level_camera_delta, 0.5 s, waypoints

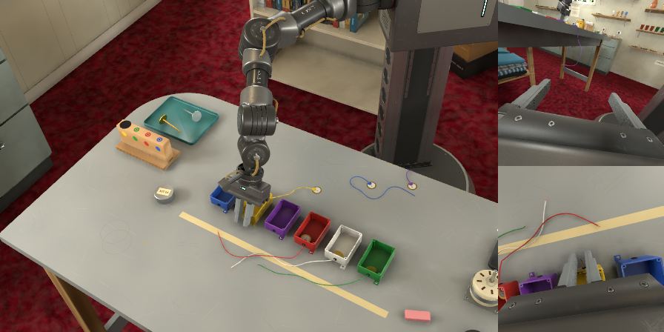R -117 1189 909, -21 92 -33, -84 0 55, 16. L 674 1317 1088, -99 13 7, 7 3 100, 110. Camera 2062, -6 73 68, 100 8 0

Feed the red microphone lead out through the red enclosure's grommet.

R500503500500500500484 L500500500
